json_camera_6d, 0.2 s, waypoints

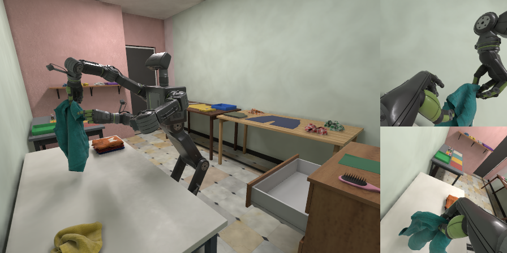R -672 -131 1042, -10 99 8, -47 -12 88, 0, tips 13 39 124, 22 51 126, 2 50 126, -12 47 121, -28 49 110. L -576 -64 1014, -98 5 18, 19 15 97, 39, tips 15 -10 124, 15 -84 126, 6 -44 74, -10 -40 66, -22 -39 60. Base. Camera 1370, -2 -96 -27
{"right": {"position": [-0.672, -0.131, 1.042], "rotation": [-0.878, -0.046, -0.476, -0.468, -0.119, 0.875], "gripper": 0.000, "thumb": [0.013, 0.039, 0.124], "index": [0.022, 0.051, 0.126], "middle": [0.002, 0.050, 0.126], "ring": [-0.012, 0.047, 0.121], "little": [-0.028, 0.049, 0.110]}, "left": {"position": [-0.576, -0.064, 1.014], "rotation": [-0.017, -0.988, 0.156, 0.188, 0.150, 0.971], "gripper": 0.039, "thumb": [0.015, -0.010, 0.124], "index": [0.015, -0.084, 0.126], "middle": [0.006, -0.044, 0.074], "ring": [-0.010, -0.040, 0.066], "little": [-0.022, -0.039, 0.060]}, "base": [0.000, 0.000, 0.000]}

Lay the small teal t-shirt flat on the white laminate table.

{"right": {"position": [-0.672, -0.131, 1.042], "rotation": [-0.878, -0.047, -0.476, -0.468, -0.119, 0.876], "gripper": 0.000, "thumb": [0.020, 0.078, 0.102], "index": [0.018, 0.026, 0.114], "middle": [0.005, 0.038, 0.119], "ring": [-0.013, 0.047, 0.121], "little": [-0.028, 0.049, 0.110]}, "left": {"position": [-0.590, -0.068, 1.018], "rotation": [-0.015, -0.988, 0.155, 0.197, 0.149, 0.969], "gripper": 0.040, "thumb": [0.015, -0.009, 0.124], "index": [0.015, -0.085, 0.126], "middle": [0.006, -0.044, 0.075], "ring": [-0.010, -0.040, 0.066], "little": [-0.021, -0.039, 0.060]}, "base": [0.000, 0.000, 0.000]}
